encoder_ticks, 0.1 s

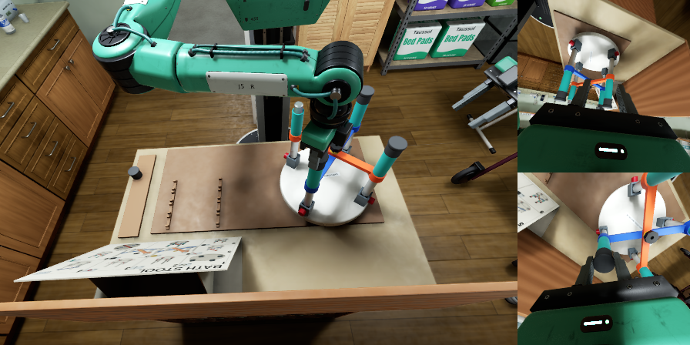R joints 83 13 -84 86 82 -93 21, 597 27 316, 0 0 -100, -78 63 0, 37. L joints 75 82 -84 102 124 -65 -73, 517 398 316, 8 -64 -76, 99 13 0, 50. Torso joints 772. Base. Camera 916 -107 766, -54 0 -84, 8 100 -5
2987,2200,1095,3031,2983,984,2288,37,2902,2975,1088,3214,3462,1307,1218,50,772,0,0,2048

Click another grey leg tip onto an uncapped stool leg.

2988,2197,1093,3028,2984,979,2288,54,2901,2975,1087,3214,3462,1307,1217,50,772,0,0,2048
